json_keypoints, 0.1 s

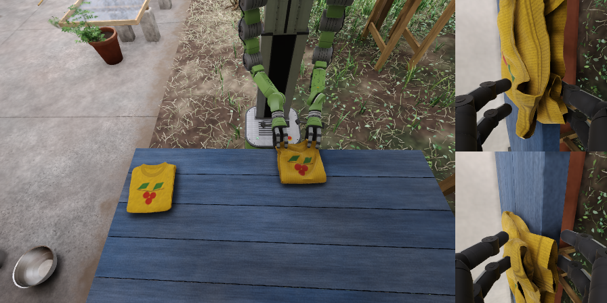R 616 -53 812, 94 6 -34, -34 -3 -94, 64, tips 18 -35 147, 18 45 147, -18 39 147, -18 -33 147. L 616 94 815, 93 -15 -35, -34 5 -94, 51, tips 19 34 146, 18 -33 147, -18 -33 147, -18 45 146. Base. Camera 1256 -228 1750, -55 -8 -83, -5 100 -6
{"right": {"points": [503.4, -59.8, 853.8, 630.3, -51.6, 851.8, 601.4, -53.9, 773.0], "thumb": [18.4, -35.0, 146.7], "index": [18.4, 45.0, 146.8], "middle": [-18.4, 38.7, 147.2], "ring": [-18.4, -32.5, 146.8]}, "left": {"points": [504.5, 111.8, 856.9, 603.6, 95.6, 782.2, 627.8, 91.9, 848.7], "thumb": [18.7, 34.2, 146.5], "index": [18.4, -32.6, 146.7], "middle": [-18.4, -33.4, 147.0], "ring": [-18.4, 45.2, 146.3]}, "base": [0.0, 0.0, 0.000]}

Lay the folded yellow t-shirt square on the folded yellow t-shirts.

{"right": {"points": [502.9, -59.7, 856.7, 627.5, -51.7, 848.8, 603.4, -53.5, 782.4], "thumb": [18.4, -27.7, 144.7], "index": [18.4, 28.3, 144.3], "middle": [-18.4, 24.3, 144.2], "ring": [-18.4, -22.6, 143.8]}, "left": {"points": [502.9, 112.0, 857.6, 604.2, 95.4, 789.0, 624.0, 92.3, 843.3], "thumb": [18.7, 24.1, 144.5], "index": [18.4, -18.1, 142.7], "middle": [-18.4, -19.0, 142.9], "ring": [-18.4, 24.1, 143.9]}, "base": [-0.2, 0.0, 0.000]}
